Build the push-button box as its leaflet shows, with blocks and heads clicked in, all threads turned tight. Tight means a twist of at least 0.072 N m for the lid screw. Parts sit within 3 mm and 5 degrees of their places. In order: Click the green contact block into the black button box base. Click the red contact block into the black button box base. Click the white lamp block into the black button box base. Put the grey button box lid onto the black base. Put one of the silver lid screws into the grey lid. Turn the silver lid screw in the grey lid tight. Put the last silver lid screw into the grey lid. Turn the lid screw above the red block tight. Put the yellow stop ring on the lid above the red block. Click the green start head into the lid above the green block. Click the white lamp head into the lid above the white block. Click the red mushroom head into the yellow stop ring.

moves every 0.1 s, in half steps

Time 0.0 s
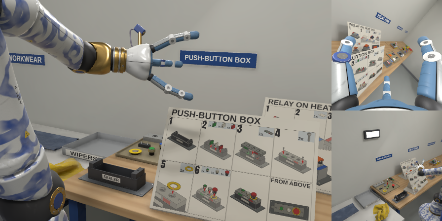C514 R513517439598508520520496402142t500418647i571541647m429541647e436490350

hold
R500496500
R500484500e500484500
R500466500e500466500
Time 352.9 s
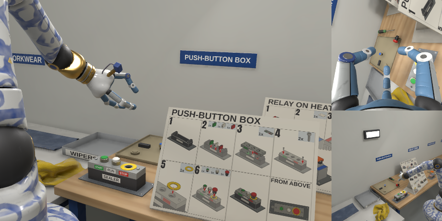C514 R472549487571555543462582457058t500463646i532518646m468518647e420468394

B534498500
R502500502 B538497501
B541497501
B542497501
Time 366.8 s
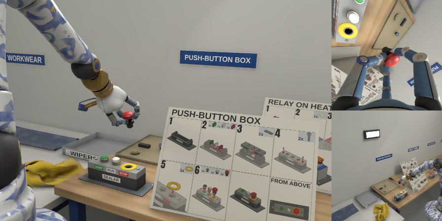C514 R468564484533572562529430566028t500491645i526513646m476513646e421469391

B447505500
B457504500
B468503500
B481502500
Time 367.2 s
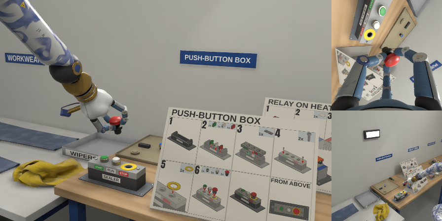C514 R462564468533572562529430566028t500491645i526513646m476513646e414469373

hold
hold
hold
hold
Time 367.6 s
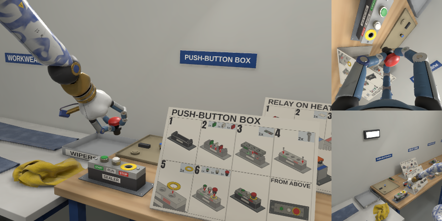C514 R462564468533572562529430566028t500491645i526513646m476513646e414469372

hold
Ri475491489
hold
hold
R511516507492500505500
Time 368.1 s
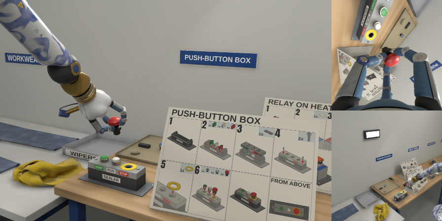C514 R461564468533572562529430566028t500491645i526513646m476513646e414469372

R521534515486500507500
R532548522481500509500
R532554522477500512500
R528560520479500512500
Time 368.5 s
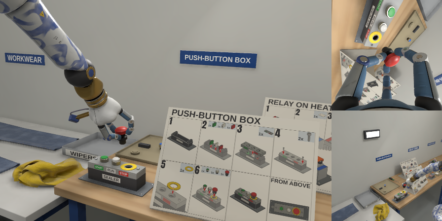C514 R467573471528581551533442574028t500491645i526513646m476513646e421473382

R521562517485500509500t500510495i474492489
R513556509490500505500
R506544504496500502500
R502524500
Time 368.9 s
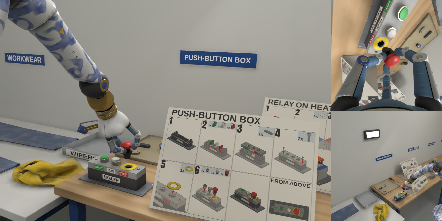C514 R470585474525586544535449579028t500492646i526514646m476513646e426478391

hold
hold
hold
R500512498502502502500
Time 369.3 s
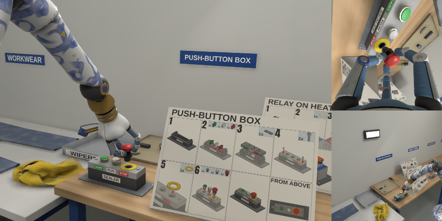C514 R470586474524586545535449579028t500492646i526514646m476513646e426479391

R500524496504504504500
R500520496
hold
R498500498500500502500
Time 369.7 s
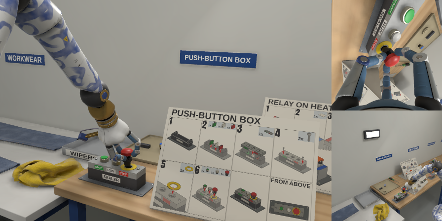C514 R470590473524586546537448577028t500492646i526514646m476513646e428479392

hold
hold
hold
R502500502
R504504504498500498500
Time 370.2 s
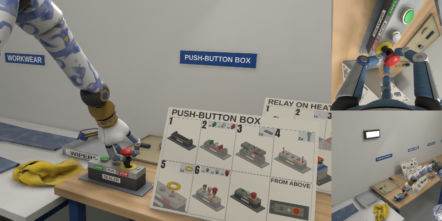C514 R470590473523586546538449577028t500492646i526514646m476513646e429479392

R506506504
R504506502
R504504502t501509496i474492489
R504504502
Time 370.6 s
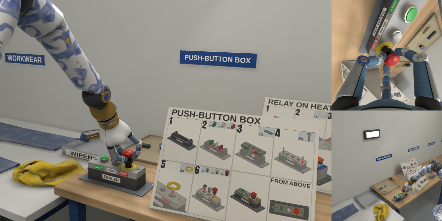C514 R471591474524586545537449578028t500492646i526514646m476513646e429481394

R504506502
R506504502
R500500500
hold
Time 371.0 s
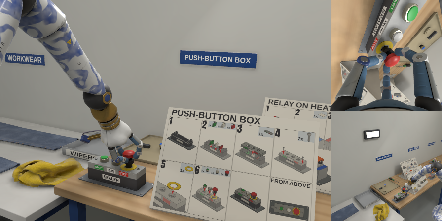C514 R471592474524586545537449578028t500492646i526514646m476513646e430481394

R500500500
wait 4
R500500500
R498502500
R498506500
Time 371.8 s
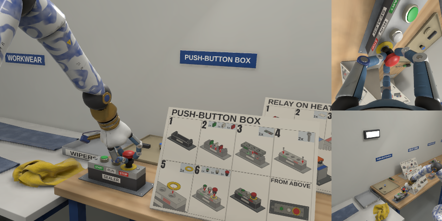C514 R471592474524586545537449578028t500492646i526514646m476513646e429481394

R500508500
R500508500
R500510502
R500512502
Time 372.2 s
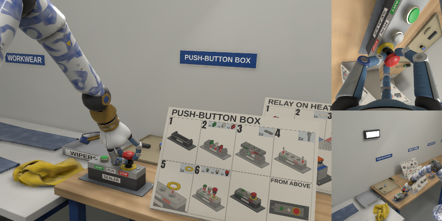C514 R471593474524586545537449577027t500492646i526514646m476513646e429481394

R502514502
hold
Rt501507496i474492488
hold
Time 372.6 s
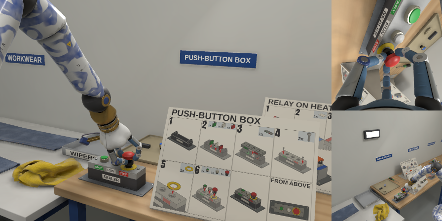C514 R471593473524586545537449577027t500492645i525515646m476514646e430481394

hold
hold
R500502500
R500496500
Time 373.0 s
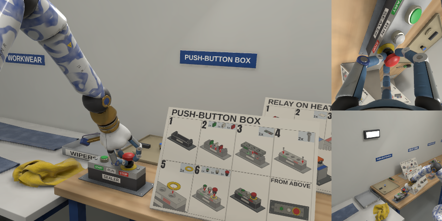C514 R471594474524586545537449578028t500492645i525515646m476513646e430482395

hold
Rt500506497i481492492m519493492
Rt500502499i493498498m507498498
Rt500500499i500501500m500501500
Rt500499500i501501500m499501500
Rt500498500i501501500m499501500
Rt500498500i501502500m499502500
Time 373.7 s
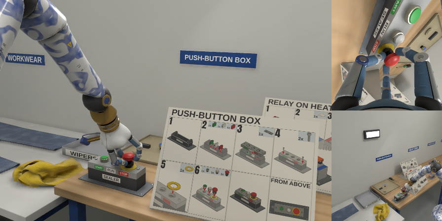C514 R471593474524586545537449578033t500489646i528515647m473514647e430482395

Rt500492500i504504500m496504500
Rt500481501i510506500m491507500
Rt500477501i511506500m489507500
Ri507504500m493504500
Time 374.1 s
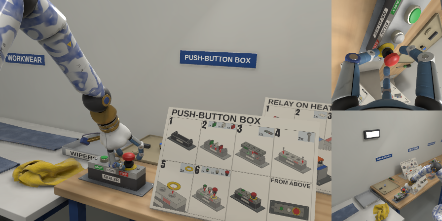C514 R471593474524586545537449578061t500469647i537521647m464520647e430482395

Ri502501500m498501500
Ri499499500m502499500
Ri497498500m504498500
Ri496498500m504498500
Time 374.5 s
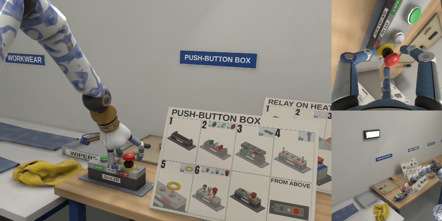C514 R471593474524586545537449578063t500464647i536521647m465520647e430482395

Ri496498500m504498500
Ri496498500
hold
hold
hold
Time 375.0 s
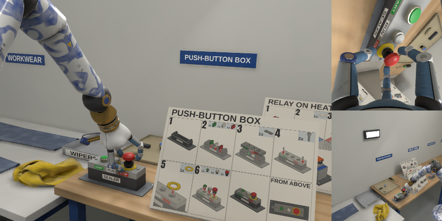C514 R471593474524586545537449578057t500464647i532518647m468518647e430482395

R502496504486500507500
R505492510475500514500
R507490512467500518500
R509492511465500519500
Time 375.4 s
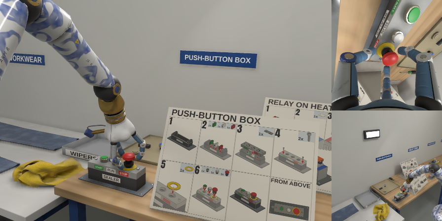C514 R471592475515595529542468585057t500464647i532518647m469518647e430485398

R507492512465500519500
R507492512467500518500
R507492510469500516500
R507494508471500516500
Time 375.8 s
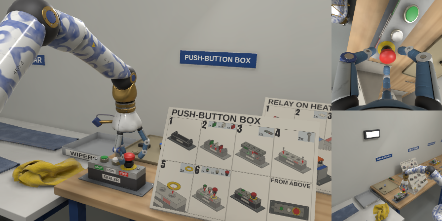C514 R472590477503600506544494590057t500464647i532518647m469518647e435494406

R502496504481500509500
hold
hold
R500500500
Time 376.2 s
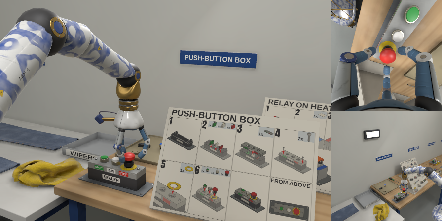C514 R472590477500600500544500590057t500464647i532518647m469518647e437499410

R500502502500500502500
R500504502
R498508502500500502500
hold
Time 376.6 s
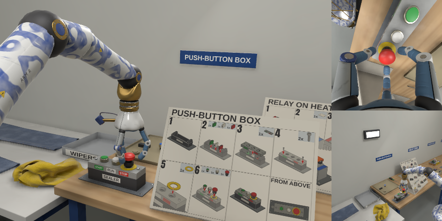C514 R472591477499600500544501590057t500464647i532518647m469518647e438500410

hold
Rt500503500i497499500m503498500
Rt500506500i496497500m505497500
Ri496497500
Rt500506500i496497500m505497500
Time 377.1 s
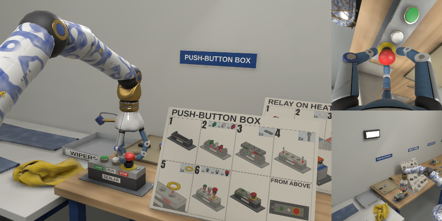C514 R472591477499600500544501590048t500469647i529516647m472516647e438500410

Rt500506500i495498500m505497500
Rt500506500i495498500m505497500
Rt500506500i495498500m505497500
Rt500500499i496497500m505497500
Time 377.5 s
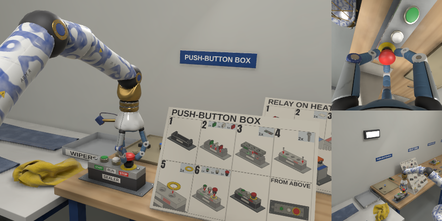C514 R472591477499600500544501590037t500474647i524514647m477513648e438500410

Rt500507497i493496497m508495496
Rt500520491i478487488m523486487
Rt500531483i465480475m535480474
Rt500534480i462478471m539478470
Rm538478470
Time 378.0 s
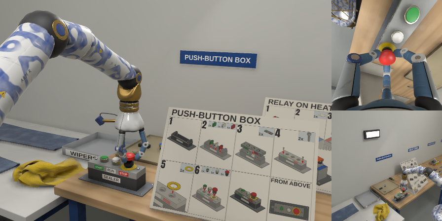C514 R472592477499600500544501590033t500477646i522513646m479512646e438500410

Rt500527486i468480478m533481477
Rt500523489i472483483m528483482
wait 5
R500496500
hold
hold
R500502500t500528485i467480477m534481476
R500508500t500529484i466479475m535480475
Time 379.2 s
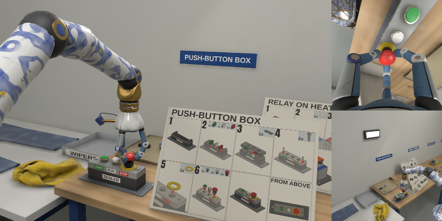C514 R472592477499600500544501590033t500476646i522513646m479512646e438500410

R500514500t500531482i464478472m537479472
R500518500t500534479i460476467m540477466
R498522500500500502500t500537476i457474462m543475461
R500526502t500538474i456474459m544474458
